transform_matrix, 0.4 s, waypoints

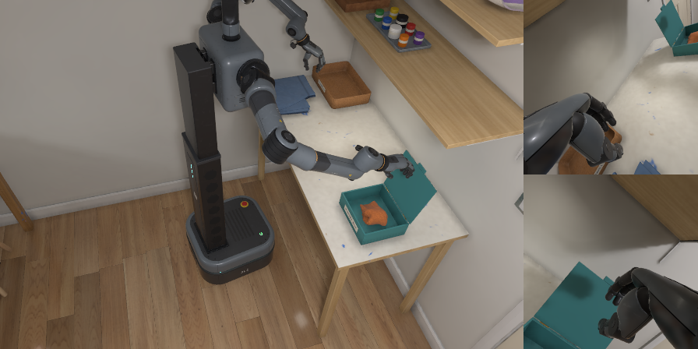R 486 -582 282, 37 -6 -93, 92 -14 37, 33, tips 17 21 123, 26 70 124, 6 72 124, -15 72 121. L 522 136 302, -1 0 -100, -82 57 0, 32, tips 17 -22 124, 26 -71 125, 6 -71 124, -15 -71 121. Base. Camera -484 -1340 1482, 30 60 -74, 90 -43 2
right matrix: 0.158 0.917 0.365 0.486 0.987 -0.145 -0.063 -0.582 -0.004 0.370 -0.929 0.282; gripper: 0.033; thumb: 0.017 0.021 0.123; index: 0.026 0.070 0.124; middle: 0.006 0.072 0.124; ring: -0.015 0.072 0.121
left matrix: -0.566 -0.824 -0.006 0.522 -0.824 0.566 -0.002 0.136 0.005 0.003 -1.000 0.302; gripper: 0.032; thumb: 0.017 -0.022 0.124; index: 0.026 -0.071 0.125; middle: 0.006 -0.071 0.124; ring: -0.015 -0.071 0.121
base: 0.000 0.000 0.000

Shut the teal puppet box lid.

right matrix: 0.159 0.776 0.610 0.565 0.987 -0.122 -0.103 -0.598 -0.006 0.618 -0.786 0.318; thumb: 0.016 0.022 0.124; index: 0.025 0.072 0.125; middle: 0.006 0.072 0.125
left matrix: -0.566 -0.824 -0.006 0.523 -0.824 0.566 -0.002 0.135 0.005 0.004 -1.000 0.302; thumb: 0.017 -0.023 0.124
